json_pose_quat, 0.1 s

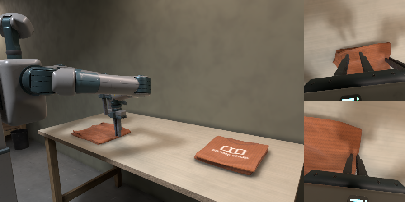R 552 -135 19, 0 0 -100, -2 -100 0, 14. L 653 75 112, 0 -7 -100, -2 -100 7, 41. Base. Camera -357 -1171 503, 76 62 -19, 63 -78 -3
{"right": {"position": [0.552, -0.135, 0.019], "rotation": [0.000, 1.000, -0.008, 0.000], "gripper": 0.014}, "left": {"position": [0.653, 0.075, 0.112], "rotation": [0.036, 0.999, -0.008, 0.002], "gripper": 0.041}, "base": [0.000, 0.000, 0.000]}

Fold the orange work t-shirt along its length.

{"right": {"position": [0.551, -0.135, 0.017], "rotation": [0.000, 1.000, -0.008, -0.001], "gripper": 0.011}, "left": {"position": [0.652, 0.089, 0.112], "rotation": [0.041, 0.999, -0.008, -0.002]}}
